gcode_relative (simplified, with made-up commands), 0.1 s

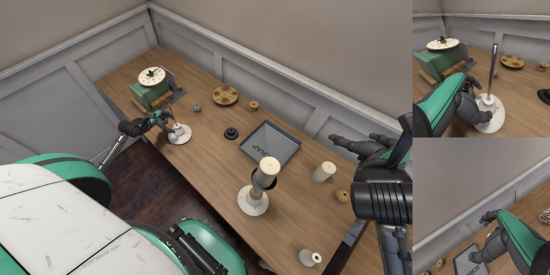R 528 -166 409, 57 57 -59, 62 -77 -15, 75, tips 15 2 125, 24 92 125, 6 92 125, -10 40 66, -21 39 59. L 424 422 98, 43 -40 -81, -71 -70 -3, 39, tips 16 -10 124, 15 -83 126, 6 -43 72, -10 -41 61, -21 -40 55. Base. Camera 164 -77 794, 36 40 -84, 64 -76 -8

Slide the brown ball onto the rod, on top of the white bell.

T1 G91 G1 X0.4 Y-9.1 Z-22.8 A-1.3 B1.3 C-1.3 S75.5
T2 G91 G1 X-9.2 Y4.0 Z12.0 A-0.1 B1.0 C0.0 S40.2
T2 M100 (ring) 0.0 -0.1 1.2
